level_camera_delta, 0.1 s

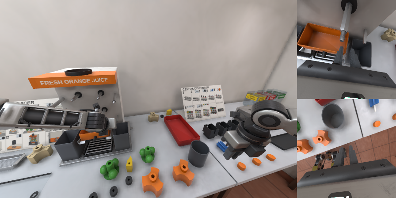R 310 352 249, -2 99 15, 100 0 10, 15. L -221 367 425, -16 71 69, 97 0 23, 20. Base. Camera 543, 0 42 91, 100 0 0

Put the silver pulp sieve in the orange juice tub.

R500499500 L504491465502490491500 B500500500
